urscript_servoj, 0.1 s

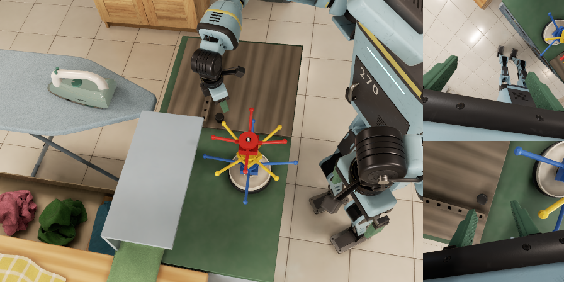R joints 114 39 -115 89 109 -82 47, 476 -249 188, -15 1 -99, 5 100 0, 55. L joints -12 145 39 83 140 -99 26, 401 313 519, 0 0 -100, 0 -100 0, 110. Torso joints 515. Base. Camera 698 519 1323, -10 -49 -87, -93 37 -10
servoj([1.9923, 0.6877, -2.0029, 1.5466, 1.9099, -1.4302, 0.8152]) # right
rq_move(129) # right
servoj([-0.2058, 2.5262, 0.6759, 1.4547, 2.4413, -1.7349, 0.4623]) # left
rq_move(0) # left
set_torso([0.515])
set_base([0.000, 0.000, 0.0000])

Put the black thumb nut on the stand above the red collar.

servoj([1.9491, 0.7498, -2.0279, 1.6002, 1.7806, -1.3368, 0.5038]) # right
servoj([-0.2016, 2.5259, 0.6765, 1.4551, 2.4414, -1.7365, 0.4631]) # left
set_base([0.000, 0.000, -0.0003])
